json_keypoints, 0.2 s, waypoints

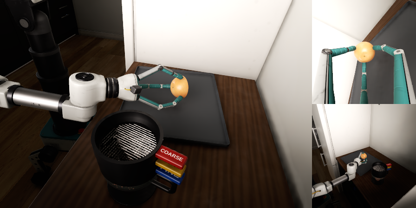R 591 -256 81, 89 41 -18, -17 -6 -98, 62, tips 0 -36 199, 33 20 199, -33 19 199. Base. Camera 541 -793 440, -2 77 -63, 100 7 5
{"arm": {"points": [484.0, -304.7, 102.1, 598.2, -253.0, 121.2, 584.5, -258.2, 40.4], "thumb": [0.0, -36.3, 198.7], "index": [32.7, 19.6, 199.4], "middle": [-32.5, 19.5, 199.4]}, "base": [0.0, 0.0, 0.000]}

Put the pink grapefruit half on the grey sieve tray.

{"arm": {"points": [485.8, -298.2, 70.4, 598.7, -246.7, 82.0, 587.5, -251.2, 15.8], "thumb": [0.0, -25.7, 196.9], "index": [17.6, 10.2, 196.0], "middle": [-17.4, 10.1, 196.0]}, "base": [0.1, -0.1, 0.000]}
